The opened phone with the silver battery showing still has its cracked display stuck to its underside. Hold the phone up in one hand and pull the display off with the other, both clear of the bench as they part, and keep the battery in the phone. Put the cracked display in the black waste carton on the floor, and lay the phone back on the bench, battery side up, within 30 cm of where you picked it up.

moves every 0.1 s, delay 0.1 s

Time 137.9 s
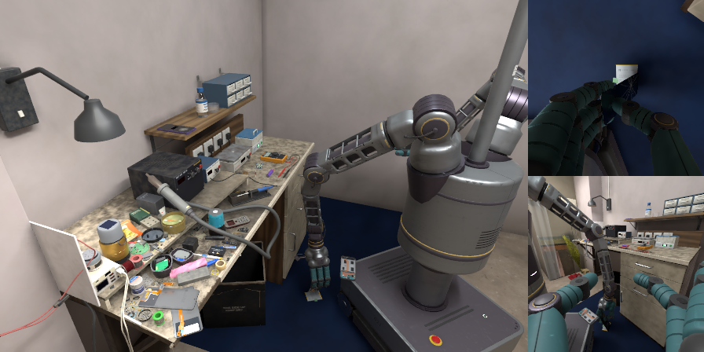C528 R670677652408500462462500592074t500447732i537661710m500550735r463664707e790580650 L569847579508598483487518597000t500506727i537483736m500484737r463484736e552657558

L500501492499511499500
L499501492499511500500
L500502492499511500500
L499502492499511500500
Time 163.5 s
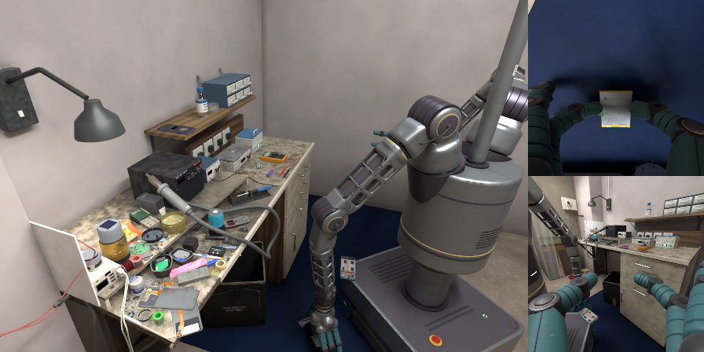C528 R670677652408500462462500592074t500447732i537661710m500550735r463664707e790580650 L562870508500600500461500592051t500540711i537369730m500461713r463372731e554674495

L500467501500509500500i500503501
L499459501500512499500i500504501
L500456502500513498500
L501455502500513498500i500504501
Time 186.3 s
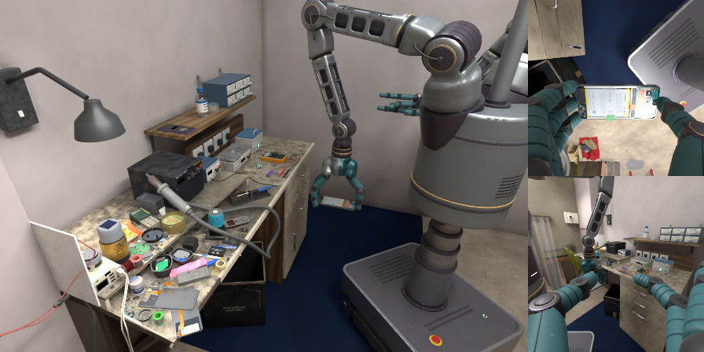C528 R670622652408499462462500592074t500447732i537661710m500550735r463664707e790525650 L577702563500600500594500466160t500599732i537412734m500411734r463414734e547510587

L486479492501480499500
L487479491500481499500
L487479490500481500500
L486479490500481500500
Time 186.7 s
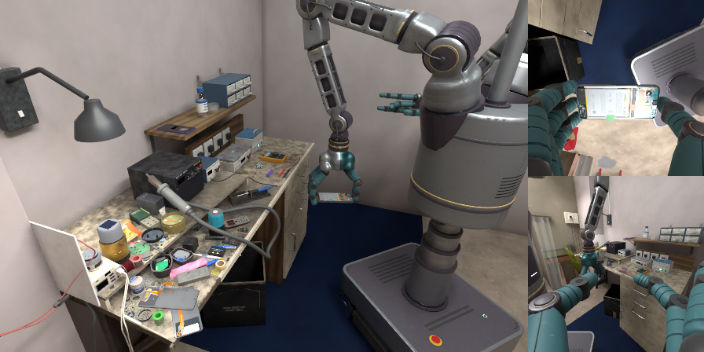C528 R670622652408499462462500592074t500447732i537661710m500550735r463664707e790525650 L571691559500600500600500498160t500599732i537412734m500411734r463414734e540499574

L486479490500480500500
L485479490500480499500
L487479490500481499500
L487479490500481500500
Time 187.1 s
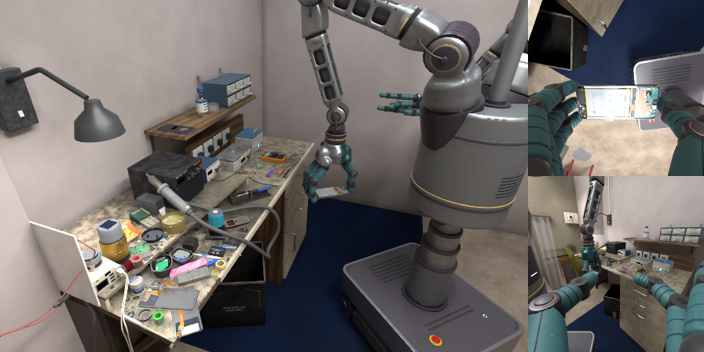C528 R670622652408499462462500592074t500447732i537661710m500550735r463664707e790525650 L566682554499600500596500527160t500599732i537412734m500411734r463414734e538488562

L487479491500480500500
L486479491501480500500
L486479490501481499500
L486480489500481500500
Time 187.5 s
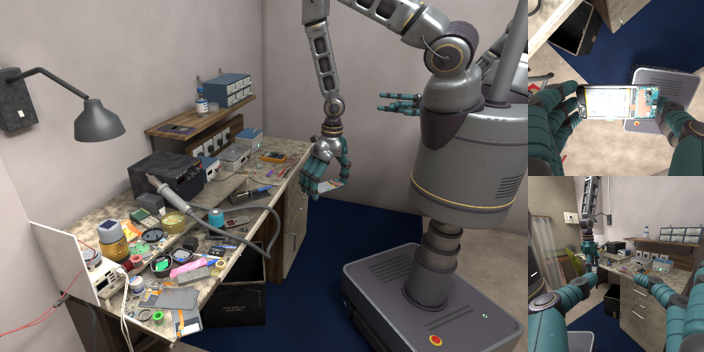C528 R670622652408499462462500592074t500447732i537661710m500550735r463664707e790525650 L561673551499600500584500554160t500599732i537412734m500411734r463414734e538478551

L486480490500481500500
L486480490500481500500
L484480488500481500500
L483481487500480500500
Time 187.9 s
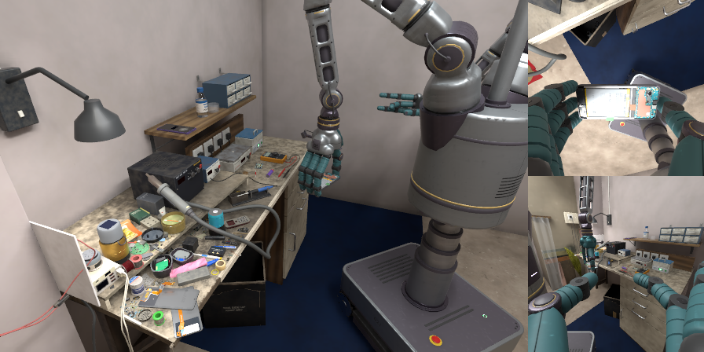C528 R670622652408499462462500592074t500447732i537661710m500550735r463664707e790525650 L556665547499600501569500573160t500599732i537412734m500411734r463414734e541467540

L482482485500480499500
L481483483500481499500
L479485480499481500500
L477486478499481500500
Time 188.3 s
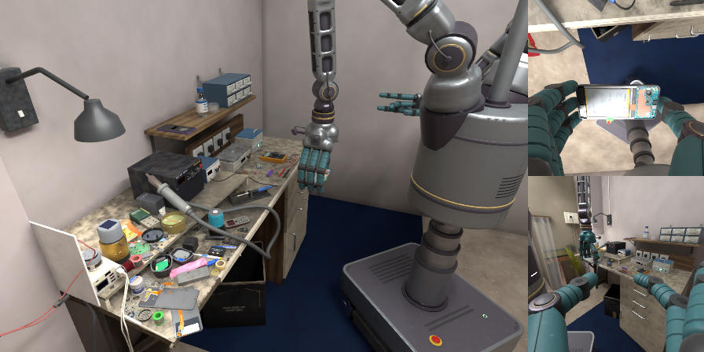C528 R670622652408499462462500592074t500447732i537661710m500550735r463664707e790525650 L550656541500600501545499589160t500599732i537412734m500411734r463414734e545458532

L475487476499481500500
L474488474500480500500
L473490472500480501500
L472490470499481500500i500518501m500515502r500516501
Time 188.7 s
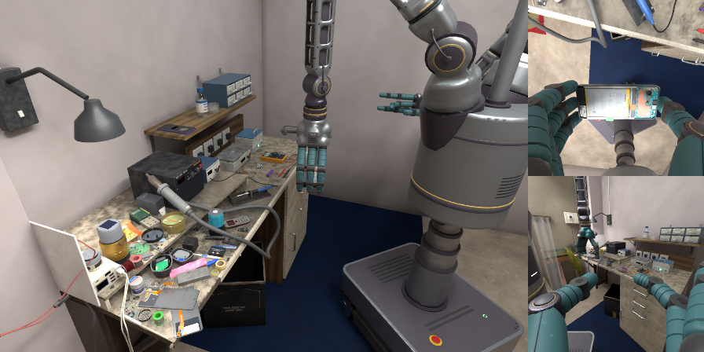C528 R670622652408499462462500592074t500447732i537661710m500550735r463664707e790525650 L539649530500600501514499599160t500599732i537412734m500411734r463414734e549452526

L470490469499481500500
L469490469499480500500
L470492468499480501500
L470492468499481501500
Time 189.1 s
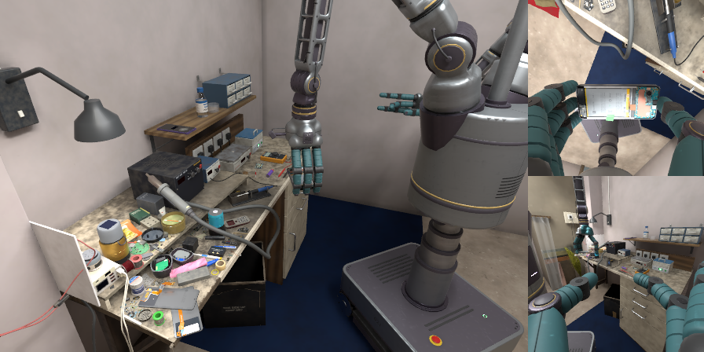C528 R670622652408500462462500592074t500447732i537661710m500550735r463664707e790525650 L529645519500600501489499599160t500599732i537412734m500411734r463414734e551450523

L471491469498481500500e499500501
L470491469498481500500e498501502
L469492468499481501500e496504502
L468495466499481502500e494507501
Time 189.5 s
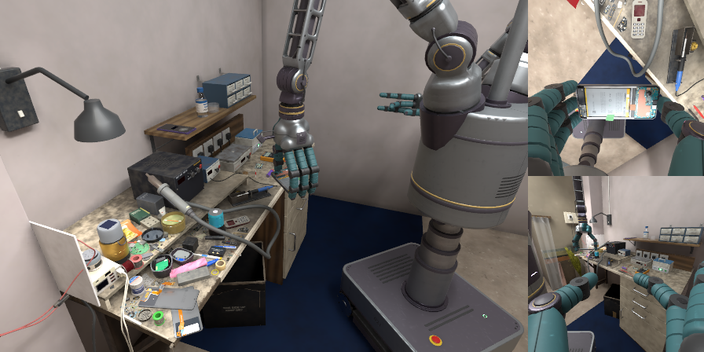C528 R670622652408500462462500592074t500447732i537661710m500550735r463664707e790525650 L516640504501600501457500590160t500599732i537412734m500411734r463414734e550450522

L465496465499480502500e492509497
L464498464500480502500e489512494
L462501462500481503500e487515491
L463503463500482504500
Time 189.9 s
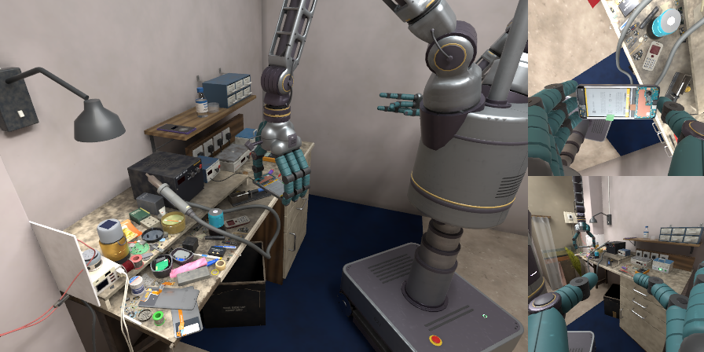C528 R670622652408500462462500592074t500447732i537661710m500550735r463664707e790525650 L503638489499600501433499574160t500599732i537412734m500411734r463414734e546455522

L475503477500489503500
L489501491
R499501501
L500501502
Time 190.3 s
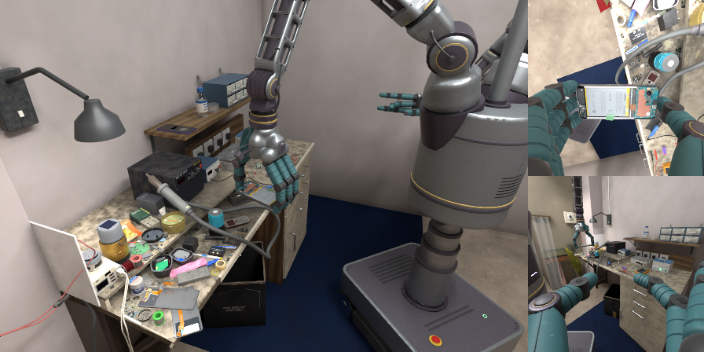C528 R670622652408500462462500592074t500447732i537661710m500550735r463664707e790525650 L493638479497600502421497562160t500599732i537412734m500411734r463414734e541460519

hold
hold
L498502502
L497502502
